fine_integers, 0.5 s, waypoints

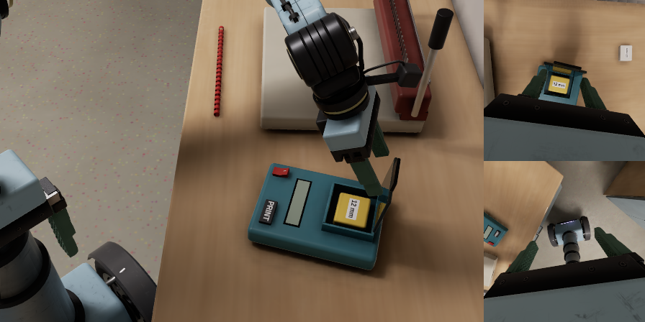R 417 -27 305, 0 0 -100, 0 -100 0, 110. L 499 444 159, 40 24 -88, 52 -85 1, 65. Camera 755 -42 763, -49 44 -75, 68 74 -1
41738,-2739,30541,-31415,4,0,11000,49866,44350,15906,-28270,-7957,-7059,6507

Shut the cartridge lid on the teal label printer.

41734,-2721,30542,-31414,5,2,11000,52170,45750,16157,-28262,-7944,-7070,6507
